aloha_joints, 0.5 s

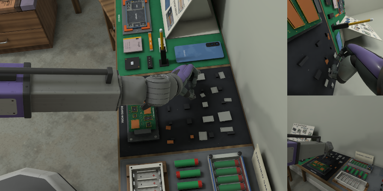R joints 8 72 184 54 -42 -126, 816 1 25, 60 -14 -79, 28 96 4, 2, tips 18 32 104, 18 63 104, 7 36 87, -9 31 78, -18 32 70. Torso joints 698. Base. Camera 553 -608 908, 10 58 -81, 95 -30 -10
[0.131, 1.253, 0.184, 0.949, -0.740, -2.200, 0.03, 0.018, 0.032, 0.104, 0.018, 0.063, 0.104, 0.007, 0.036, 0.087, -0.009, 0.031, 0.078, -0.018, 0.032, 0.070, 0.698, 0.000, 0.000, 0.000]

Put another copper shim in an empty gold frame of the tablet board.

[0.132, 1.227, 0.189, 0.974, -0.726, -2.234, 0.03, 0.018, 0.032, 0.104, 0.018, 0.063, 0.104, 0.007, 0.036, 0.087, -0.008, 0.031, 0.078, -0.018, 0.032, 0.071, 0.698, 0.000, 0.000, 0.000]
